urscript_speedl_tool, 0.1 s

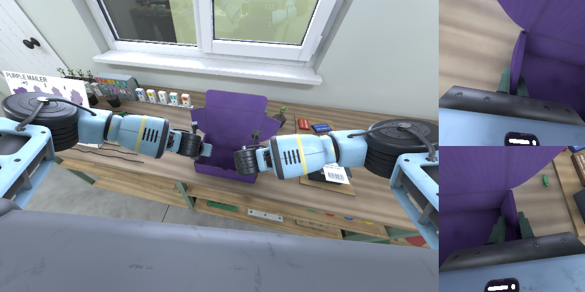R 156 510 355, 37 71 60, 93 -29 -22, 27. L -75 539 401, 11 85 52, 98 1 -22, 9. Base. Head 5 52. Camera 565, 0 78 62, 100 0 0

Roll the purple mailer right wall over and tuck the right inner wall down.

speedl(in_tool([-0.035, -0.024, 0.036, 0.00, 0.00, 0.00]), a=5) # right
rq_move(200) # right
speedl(in_tool([0.000, 0.000, 0.000, 0.00, 0.00, 0.00]), a=5) # left
rq_move(254) # left
set_base([0.000, 0.000, 0.00])
set_head([0.00, 0.00])
